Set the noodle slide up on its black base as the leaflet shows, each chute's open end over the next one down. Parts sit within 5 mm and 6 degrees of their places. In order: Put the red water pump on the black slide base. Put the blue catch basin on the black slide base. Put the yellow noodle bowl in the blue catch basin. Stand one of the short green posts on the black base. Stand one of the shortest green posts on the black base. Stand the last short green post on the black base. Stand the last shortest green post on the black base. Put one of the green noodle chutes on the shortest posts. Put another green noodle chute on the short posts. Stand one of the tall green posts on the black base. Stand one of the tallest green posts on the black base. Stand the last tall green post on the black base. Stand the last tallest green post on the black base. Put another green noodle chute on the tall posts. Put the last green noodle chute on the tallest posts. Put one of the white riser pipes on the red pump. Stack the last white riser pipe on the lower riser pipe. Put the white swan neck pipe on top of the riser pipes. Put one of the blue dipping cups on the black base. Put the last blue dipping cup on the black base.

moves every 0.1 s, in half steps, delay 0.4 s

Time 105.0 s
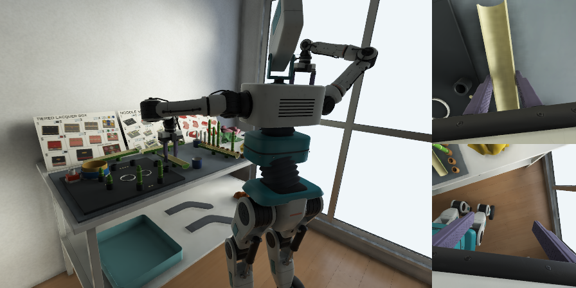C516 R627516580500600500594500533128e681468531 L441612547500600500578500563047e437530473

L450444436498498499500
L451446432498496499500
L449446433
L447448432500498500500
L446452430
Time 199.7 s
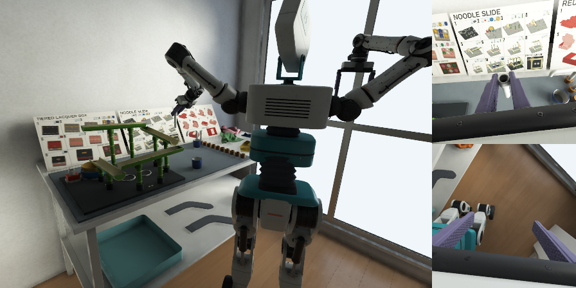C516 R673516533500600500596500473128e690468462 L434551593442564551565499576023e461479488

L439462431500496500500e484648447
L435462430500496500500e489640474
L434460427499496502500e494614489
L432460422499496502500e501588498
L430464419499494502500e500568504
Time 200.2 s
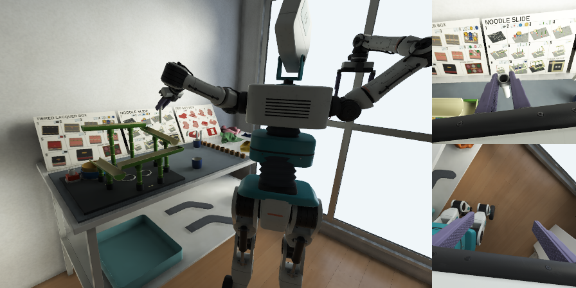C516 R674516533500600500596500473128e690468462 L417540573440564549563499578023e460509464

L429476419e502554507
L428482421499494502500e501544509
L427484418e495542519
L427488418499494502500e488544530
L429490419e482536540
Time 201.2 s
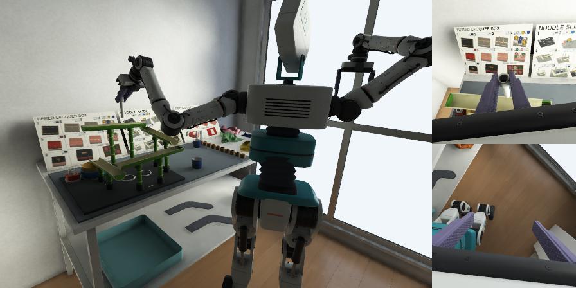C516 R674516533500600500596500473128e690468462 L378527529438564545558499582023e457543472

L425486417499494502500
L429494423499494504500
L437508430499494504500
L449534444499494504500
L465568463
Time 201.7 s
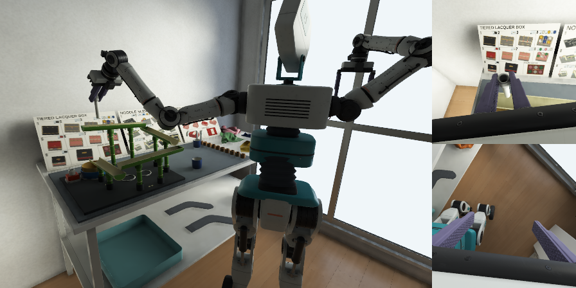C516 R674516533500600500596500473128e690468462 L358525506437565543555498583023e453533474

L476592474
L480600479
L482602480500498500500
L484604481e504546512
L485604483e503540514
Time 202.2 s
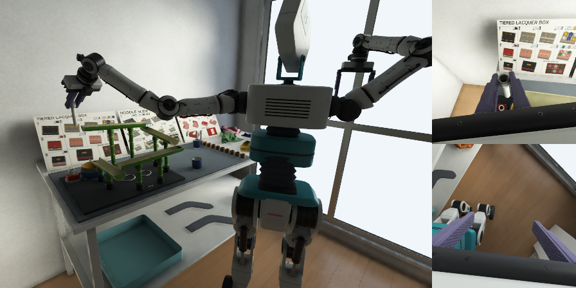C516 R674516533500600500596500473128e690468462 L344536491435564541552499585023e453532474

L486602486e501530513
L491588486
L493566491500498500500
L497540497
L500516500
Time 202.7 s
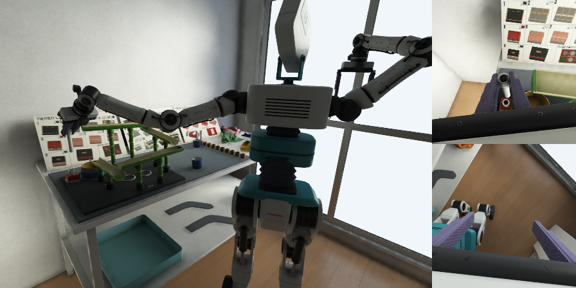C516 R673516533500600500596500473128e690468462 L340566486434564540552499586023e454544477

hold
hold
hold
L500500500
L499504502
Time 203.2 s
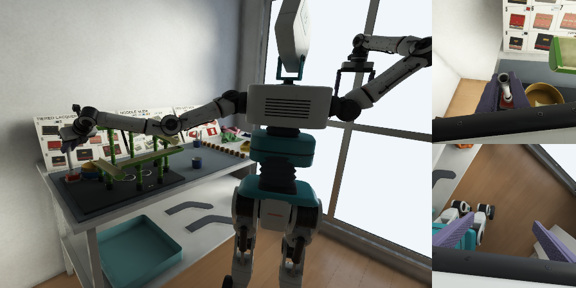C516 R674516533500600500596500473128e690468462 L338578484434564540551499586023e454547478

L499508502
L499510502499500497500
L500512500
L500510500500500500500
L501512498
L500512500
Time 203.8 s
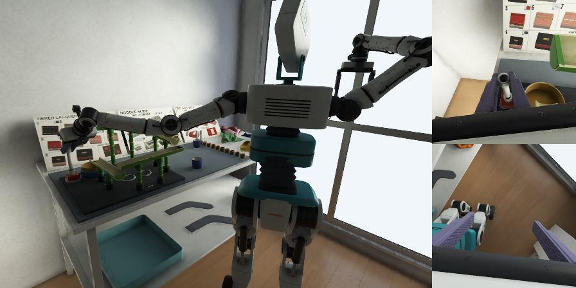C516 R674516533500600500596500473128e690468462 L338580485434564539551499586023e454546479

L500512500
L500510500
L500510500
L500512500
L500512500
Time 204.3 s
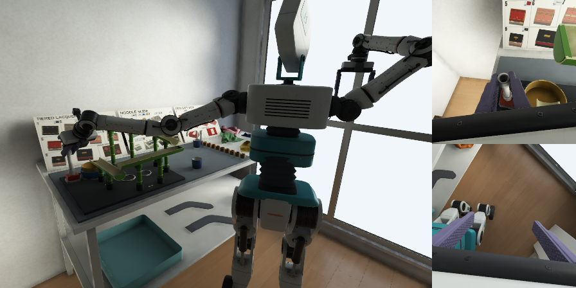C516 R674516533500600500596500473128e690468462 L338583485435564539551499586023e454547479

L500510500
hold
hold
L500504500500500500515
hold
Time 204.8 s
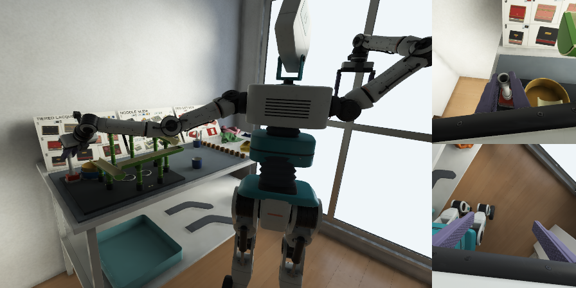C516 R674516533500600500596500473128e690468462 L338586485434564539551499586023e454548480

hold
hold
hold
hold
hold
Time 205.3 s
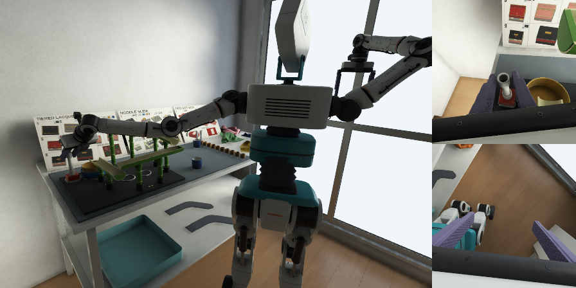C516 R673516533500600500596500473128e690468462 L338586484434564539551500586038e454548480

hold
hold
hold
hold
L500476500500500500506
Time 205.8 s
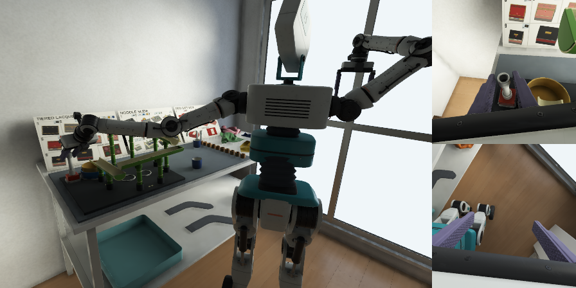C516 R674516533500600500596500473128e690468462 L338586485434564539551499586038e454548480

L500448500
L501420503
L500402506
L501396515
L501398526e488460504
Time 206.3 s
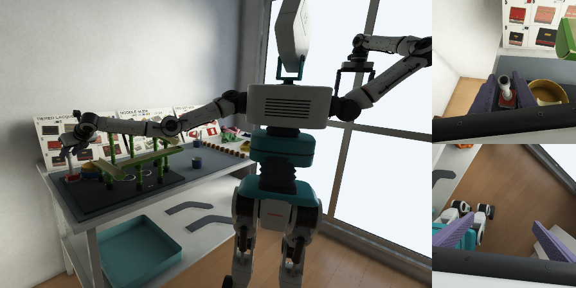C516 R673516533500600500596500473128e690468462 L338581485434564539551499586038e454547479

L500410543
L499426564
L502460584
L504490600
L506506605
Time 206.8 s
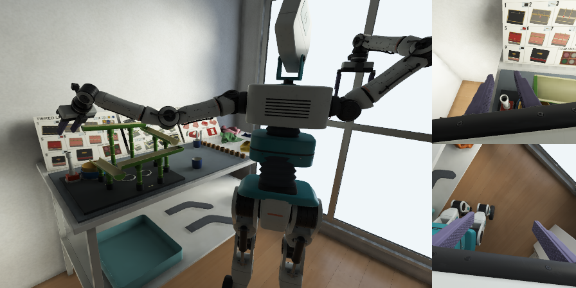C516 R674516533500600500596500473128e690468462 L338556489434564539551499586044e452538477

L510512607e496538539
L515516606
L517516605
L520514604
L522514603e498520533
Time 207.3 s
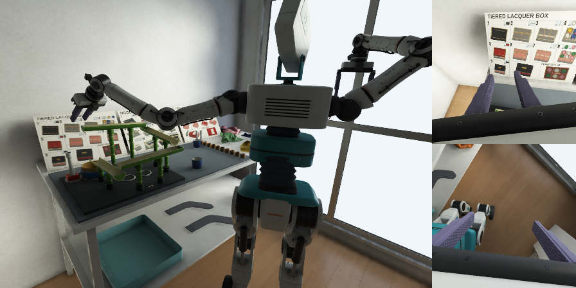C516 R674516533500600500596500473128e690468462 L340550518434564539551500586044e450543486

L527516603e498518533
L529516603e497512529
L532516600e498510527
L537516598e498508527
L542516598e498504527
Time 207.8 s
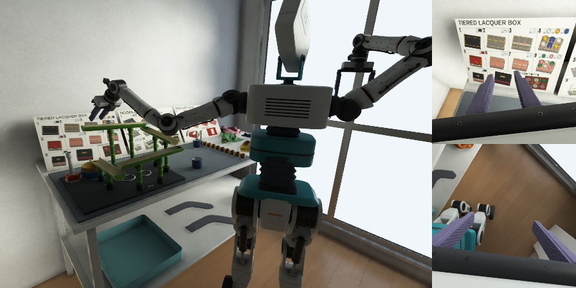C516 R674516533500600500596500473128e690468462 L346554547434564539551500586044e450549495

L542518596e496500526
L547518593e496498526
L553516591e496496526
L556516588e496494526
L559518587e495490528
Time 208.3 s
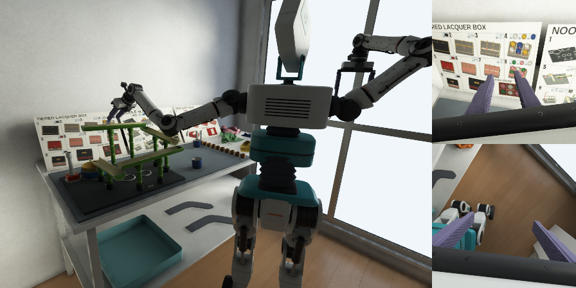C516 R674516533500600500596500473128e690468462 L357559575434564539551500586044e449551502

L564518585e495488530
L567518582e494484532
L570516579e494480532
L574514576e490464531
L577516573e488446532
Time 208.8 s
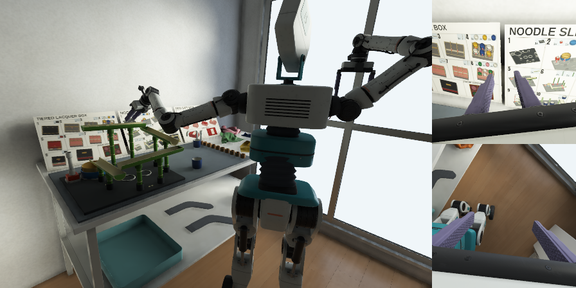C516 R674516533500600500596500473128e690468462 L373564600434564539551500586044e448549510

L580518570e490438537
L584518567e495440545
L585516563e501444554
L589516558e505448558
L590516556
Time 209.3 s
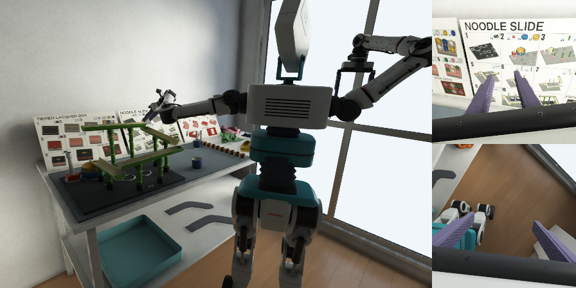C516 R674516533500600500596500473128e690468462 L394568620434564539551500586044e445537520

L591516552
L595516549
L596516546
L597516544
L598516540
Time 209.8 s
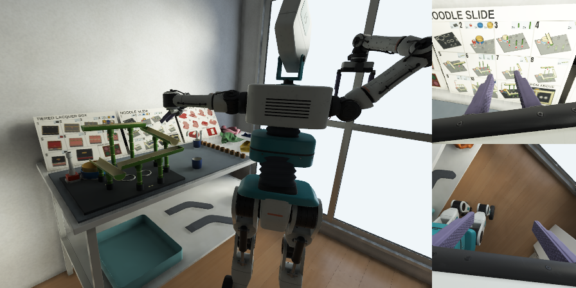C516 R674516533500600500596500473128e690468462 L416572635434564539551500586044e447525533

L599514538
L600514536
L601514533
L601516528
L597520527
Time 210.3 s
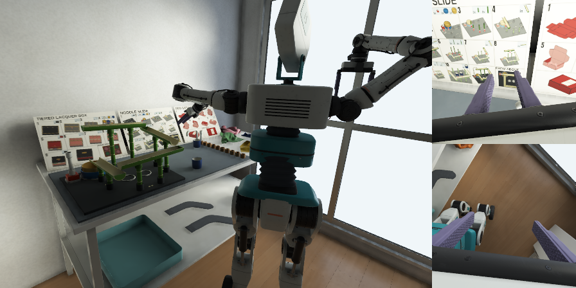C516 R674516533500600500596500473128e690468462 L446577648434564539551500586044e459516556

L580526520
L555534513
L527546508
L507554503
L500550500e512514509
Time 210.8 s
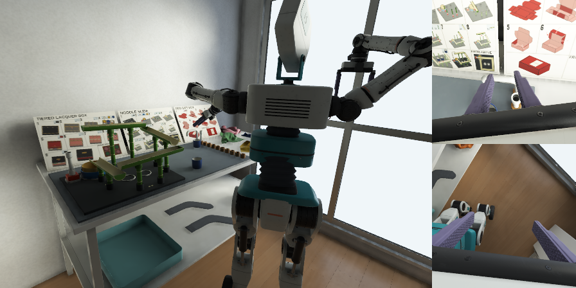C516 R674516533500600500596500473128e690468462 L471582656434564539551499586044e472515570

L500540500
L500522500
hold
hold
hold
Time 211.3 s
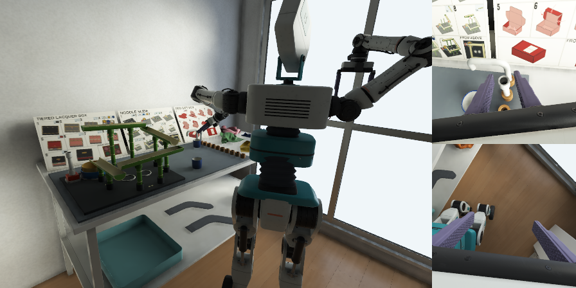C516 R674516533500600500596500473128e690468462 L476596657434564539551500586044e480520576

L500500500499500502460
L500500500499500502460
L500500500500500500460
hold
L500500500500500500460
L500500500
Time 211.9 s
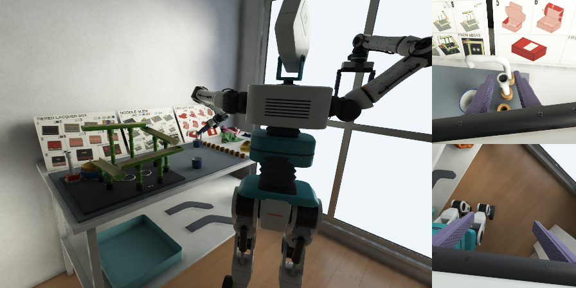C516 R674516533500600500596500473128e690468462 L476597657434564539551500586044e480521576

hold
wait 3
L500478500
L498454499
L495442492
L486442482
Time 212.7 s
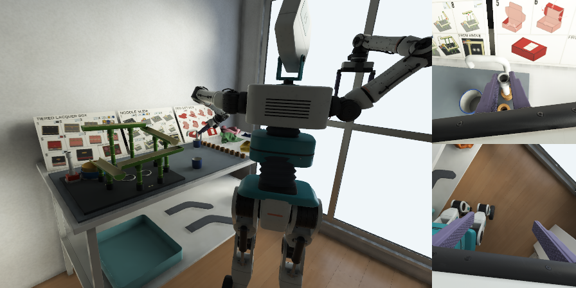C516 R674516533500600500596500473128e690468462 L476597657434564539551500586023e480520576

L468444462
L450448440
L441454426
L440458423
L439460425
